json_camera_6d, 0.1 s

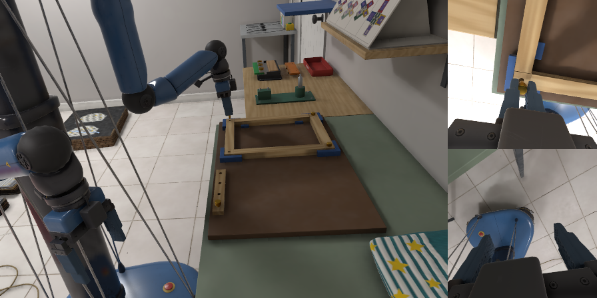R -229 196 617, 23 88 42, -36 48 -80, 94. L 19 -142 1239, 21 86 47, -3 49 -87, 14. Base. Camera 555, -9 -87 -48
{"right": {"position": [-0.229, 0.196, 0.617], "rotation": [0.905, -0.032, -0.423, -0.357, 0.481, -0.801], "gripper": 0.094}, "left": {"position": [0.019, -0.142, 1.239], "rotation": [0.978, -0.165, -0.128, -0.032, 0.486, -0.873], "gripper": 0.014}, "base": [0.000, 0.000, 0.000]}

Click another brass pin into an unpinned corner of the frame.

{"right": {"position": [-0.229, 0.196, 0.617], "rotation": [0.905, -0.032, -0.423, -0.357, 0.481, -0.801], "gripper": 0.094}, "left": {"position": [0.019, -0.139, 1.242], "rotation": [0.978, -0.166, -0.128, -0.032, 0.485, -0.874], "gripper": 0.000}, "base": [0.000, 0.000, 0.000]}
